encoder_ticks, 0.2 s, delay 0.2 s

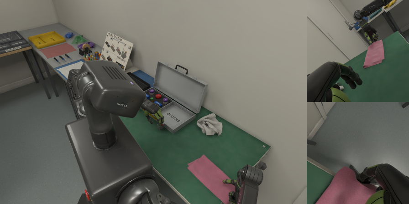R joints 37 29 -40 86 -129 95 -62, 488 -155 18, -7 70 -71, 7 -71 -70, 59, tips 15 10 124, 24 84 126, 7 84 125, -10 40 66, -21 39 60. L joints 92 90 -119 108 150 -39 -92, 374 311 131, 16 -31 -94, -40 85 -35, 50, tips 15 -15 124, 24 -79 125, 6 -79 125, -10 -40 66, -22 -39 60. Torso joints 458. Base. Camera -51 -407 937, 39 68 -62, 86 -52 -2
2471,2383,1589,3023,583,3132,1339,59,15,10,124,24,84,126,7,84,125,-10,40,66,-21,39,60,3093,3069,699,3272,3755,1603,1006,50,15,-15,124,24,-79,125,6,-79,125,-10,-40,66,-22,-39,60,458,0,0,2048

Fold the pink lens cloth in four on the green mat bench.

2475,2384,1597,3039,587,3151,1347,59,15,9,124,24,84,126,7,84,125,-10,40,66,-21,39,60,3094,3070,699,3273,3755,1603,1007,49,15,-14,124,24,-79,125,6,-80,125,-10,-40,65,-21,-39,60,458,0,0,2048
